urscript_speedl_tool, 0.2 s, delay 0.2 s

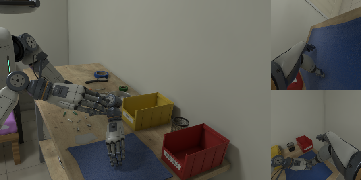R -110 353 685, 54 65 53, 83 -34 -43, 96, tips 15 -12 123, 21 106 124, 4 106 125, -13 107 122, -28 104 102. L -19 639 792, 31 95 -8, 11 5 99, 96, tips 15 12 123, 21 -106 124, 4 -106 125, -13 -107 122, -28 -104 102. Camera 665, 4 39 92, 100 -9 0

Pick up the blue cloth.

speedl(in_tool([0.000, 0.000, 0.000, 0.00, 0.00, 0.00]), a=5) # right
rq_move(0) # right
set_thumb([0.000, 0.000, 0.000]) # right
set_index([0.000, 0.000, 0.000]) # right
set_middle([0.000, 0.000, 0.000]) # right
set_ring([0.000, 0.000, 0.000]) # right
set_little([0.000, 0.000, 0.000]) # right
speedl(in_tool([0.005, 0.005, 0.021, 0.00, 0.00, 0.00]), a=5) # left
rq_move(0) # left
set_thumb([0.000, 0.000, 0.000]) # left
set_index([0.000, 0.000, 0.000]) # left
set_middle([0.000, 0.000, 0.000]) # left
set_ring([0.000, 0.000, 0.000]) # left
set_little([0.000, 0.000, 0.000]) # left
